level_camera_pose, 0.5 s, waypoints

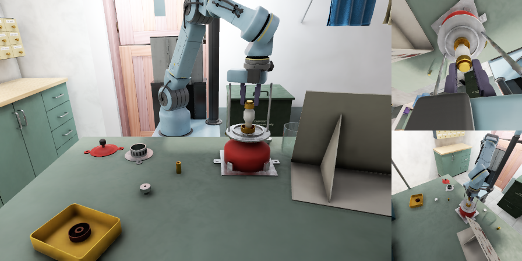R 161 203 692, 0 100 0, -92 0 38, 27. Base. Camera 405, -1 39 92, 100 3 0
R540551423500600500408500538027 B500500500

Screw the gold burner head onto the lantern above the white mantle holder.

R537551421501600499495501600017
